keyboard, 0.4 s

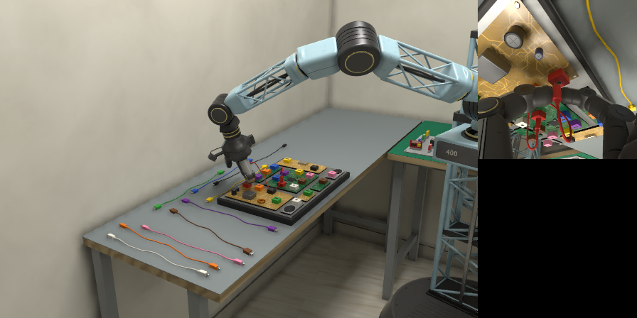R 15 678 1570, 28 95 14, -30 -5 95, 4, tips 0 -16 157, 30 127 155, 0 11 160, -30 126 155. Base. Camera 739, -1 36 93, 100 3 0

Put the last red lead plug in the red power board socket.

> f8 w3 x4
